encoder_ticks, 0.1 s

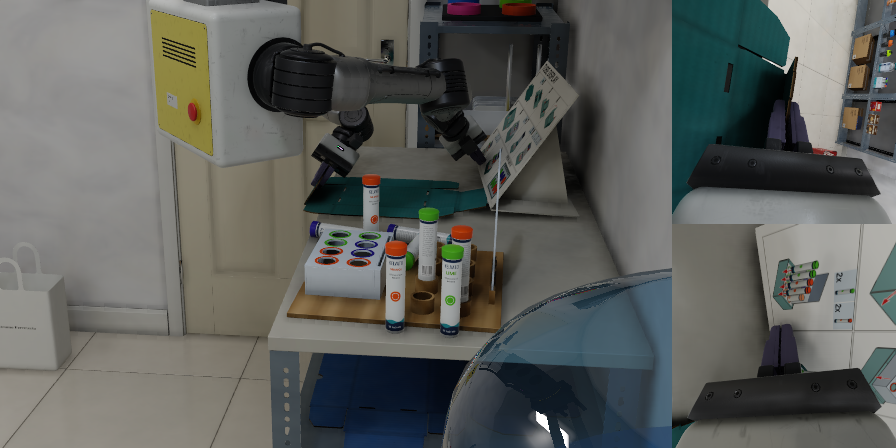R joints 82 -8 -114 49 52 -51 15, 710 88 912, 69 1 -73, 67 -39 63, 0. L joints 73 46 -105 113 118 -78 -60, 302 164 897, -73 -21 -66, -65 54 54, 4. Torso joints 360. Base. Camera -741 -1607 1528, 49 80 -34, 85 -52 0
2985,1954,748,2610,2643,1463,2222,0,2882,2567,853,3333,3393,1158,1368,4,360,0,0,2048

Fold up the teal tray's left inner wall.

2984,1957,748,2612,2643,1464,2223,5,2882,2571,849,3338,3389,1166,1387,0,360,0,0,2048
